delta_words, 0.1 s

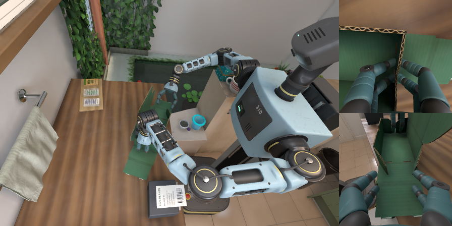R 103 705 650, -25 59 -77, -95 0 30, 73, tips 18 -45 131, 19 44 131, -19 44 131, -19 -45 131. L 6 724 374, 0 100 0, -21 0 -98, 0, tips 19 8 128, 19 -4 127, -19 -5 128, -19 7 128. Base. Camera 743, 14 76 63, 98 -18 0

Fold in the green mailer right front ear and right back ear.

R left 6 down 2 near 3 ccw 1 open 1t500500500i500501500m500500500r500500500 L down 1 tipaway 0t500477486i500533473m500535468r500464471 B500500500
